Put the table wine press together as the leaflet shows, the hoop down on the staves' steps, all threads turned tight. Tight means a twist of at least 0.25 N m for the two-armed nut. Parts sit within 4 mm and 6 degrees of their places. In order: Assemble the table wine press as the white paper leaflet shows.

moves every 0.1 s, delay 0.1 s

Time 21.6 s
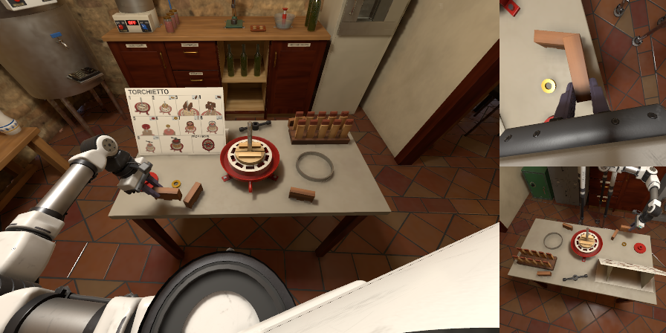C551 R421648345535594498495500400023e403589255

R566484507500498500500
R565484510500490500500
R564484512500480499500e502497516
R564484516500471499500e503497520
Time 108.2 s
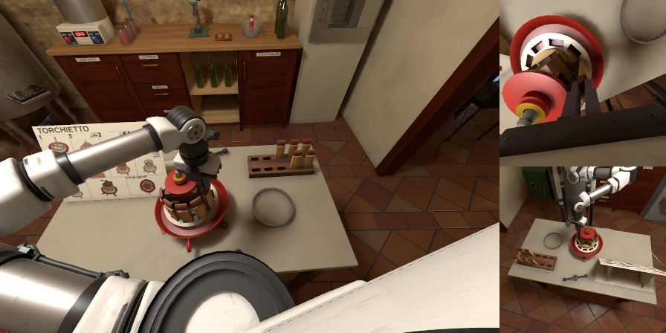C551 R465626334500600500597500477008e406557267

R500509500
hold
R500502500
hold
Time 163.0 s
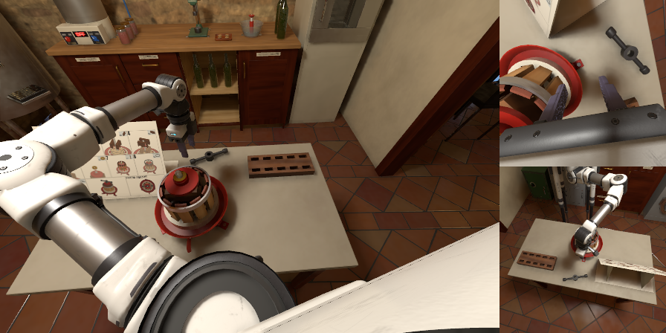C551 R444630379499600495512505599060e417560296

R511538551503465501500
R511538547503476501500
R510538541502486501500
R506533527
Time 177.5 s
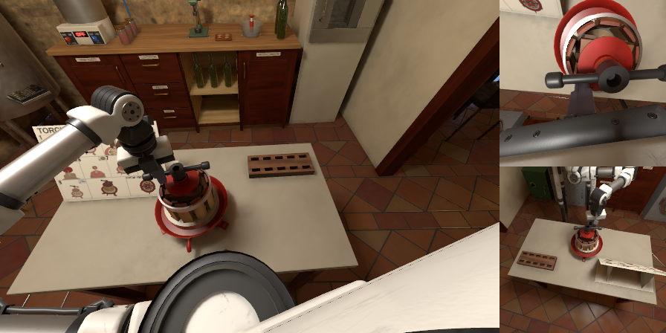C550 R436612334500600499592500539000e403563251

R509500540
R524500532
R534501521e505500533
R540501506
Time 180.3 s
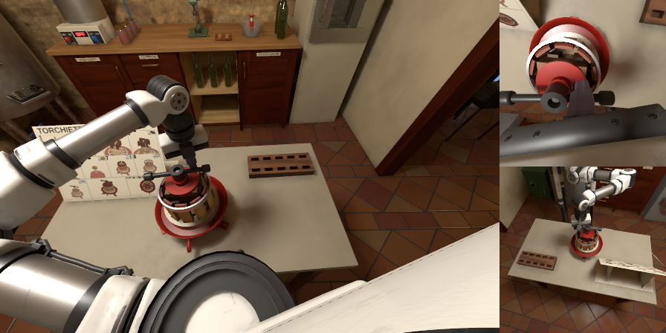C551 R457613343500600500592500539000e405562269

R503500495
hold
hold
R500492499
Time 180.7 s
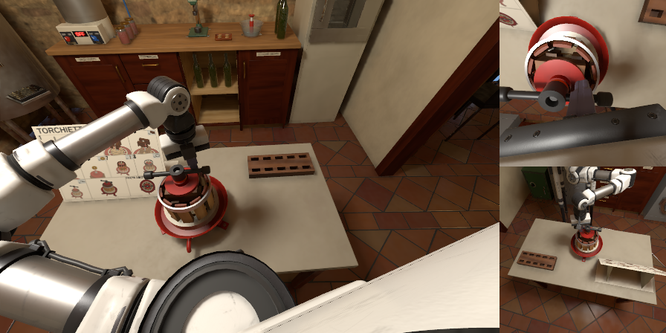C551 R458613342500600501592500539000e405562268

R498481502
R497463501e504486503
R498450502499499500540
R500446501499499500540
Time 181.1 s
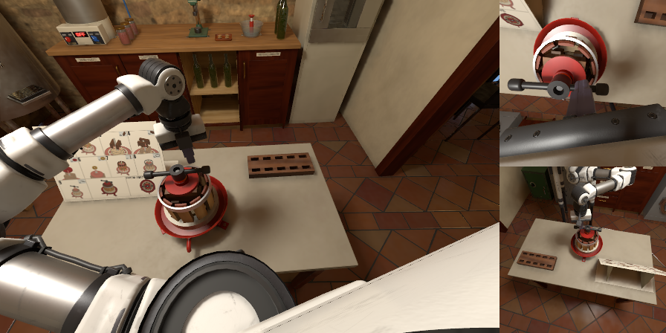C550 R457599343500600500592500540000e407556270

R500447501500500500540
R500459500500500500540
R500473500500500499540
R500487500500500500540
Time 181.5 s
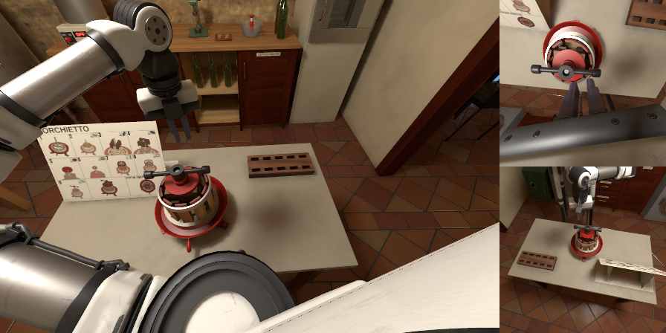C550 R457581343500600500592500540029e410547270

R500496500500500500540
R500500500500500500540
R499500500500500500540
R499500500500500500538
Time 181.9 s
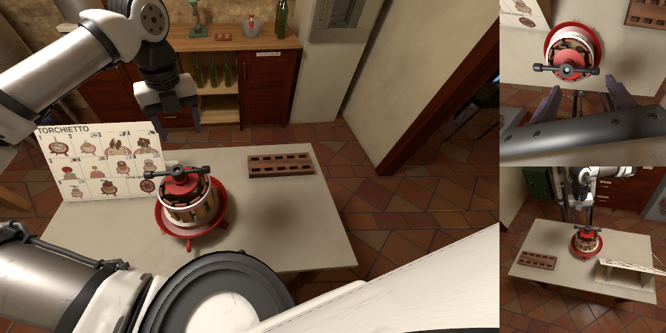C551 R457580343500600500592500540079e410546270

hold
hold
hold
hold
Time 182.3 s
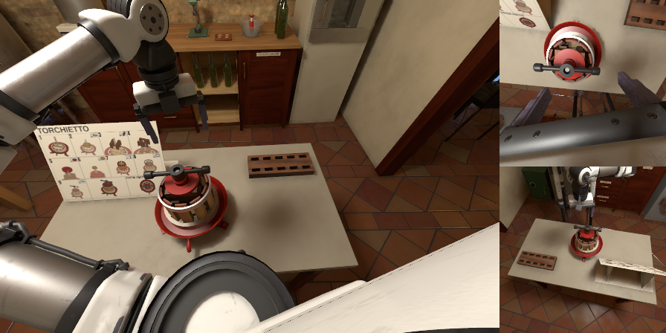C551 R457580343500600500592500540110e410546270

hold
hold
hold
hold
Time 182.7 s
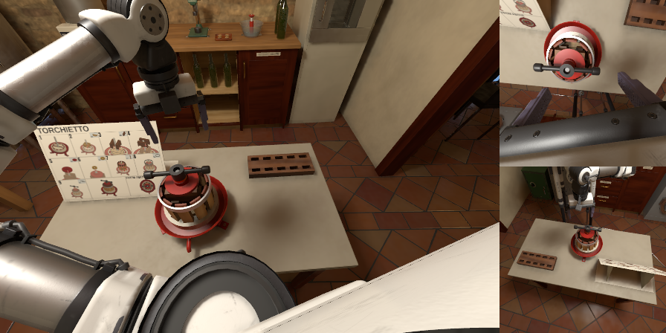C551 R457580343500600500592500540110e410546270

hold
hold
hold
hold
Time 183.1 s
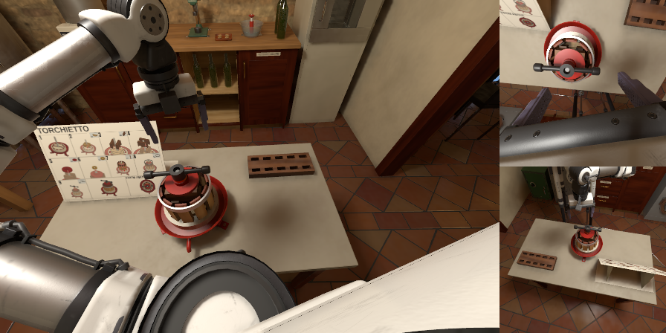C551 R457580343500600500592500540110e410546270

done
